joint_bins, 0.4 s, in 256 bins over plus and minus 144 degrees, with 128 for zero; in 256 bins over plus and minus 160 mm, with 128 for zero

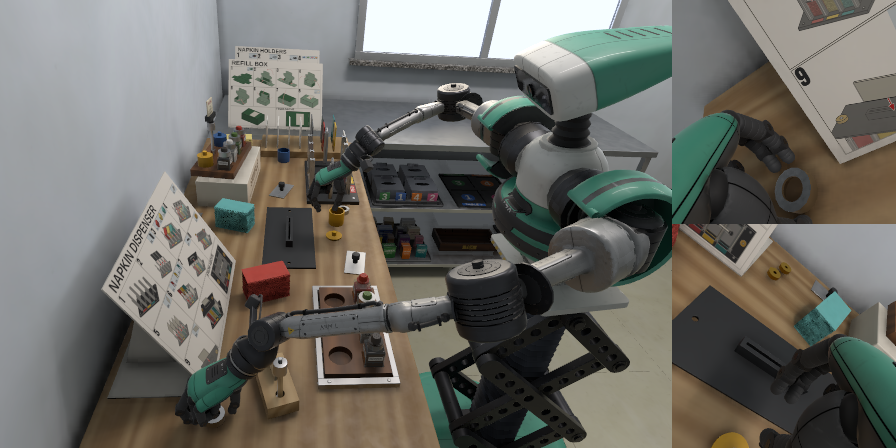R joints 86 85 -91 123 54 -53 51, 479 -318 110, 0 0 -100, 100 -1 0, 30, tips 15 24 124, 24 69 126, 6 69 125, -10 40 66, -22 39 59. L joints 95 29 -119 51 79 -36 49, 714 267 22, -1 0 -100, -99 -17 1, 47, tips 15 -15 125, 24 -78 125, 6 -78 125, -10 -40 66, -21 -39 59. Torso joints 238. Base. Camera 587 791 751, -11 -84 -53, -99 8 7

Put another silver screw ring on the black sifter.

128 128 128 128 128 128 128 81 128 128 128 128 128 128 128 128 128 128 128 128 128 128 128 127 128 128 127 128 128 128 89 128 124 128 128 133 128 128 133 128 128 128 128 128 128 128 128 128 128 128
